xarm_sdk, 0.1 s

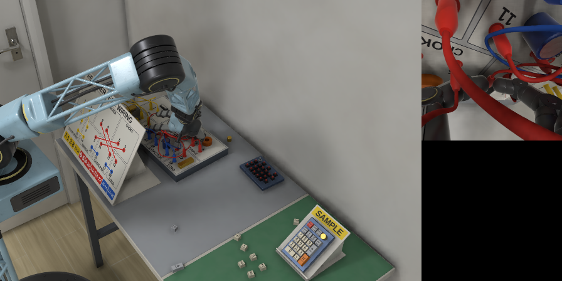R 726 32 48, 28 42 -86, -51 83 24, 4, tips 0 -16 158, 30 123 159, 0 12 160, -30 123 159. Base. Camera -204 -1207 1358, 49 58 -65, 76 -64 1
arm.set_servo_cartesian([726.2, 32.4, 48.4, 164.5, 26.3, -155.6])
arm.set_gripper_position(24)
arm.move_thumb(0.0, -15.9, 158.1)
arm.move_index(30.3, 122.8, 158.8)
arm.move_middle(0.0, 11.7, 160.0)
arm.move_ring(-30.3, 122.5, 159.0)
base.move(0.0, 0.0, 0.0)

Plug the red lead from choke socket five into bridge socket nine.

arm.set_servo_cartesian([726.4, 32.9, 52.1, 164.5, 26.2, -155.6])
arm.set_gripper_position(0)
arm.move_thumb(0.0, -10.4, 155.1)
arm.move_index(30.3, 119.9, 161.3)
arm.move_middle(0.0, 3.2, 155.9)
arm.move_ring(-30.3, 118.8, 162.2)
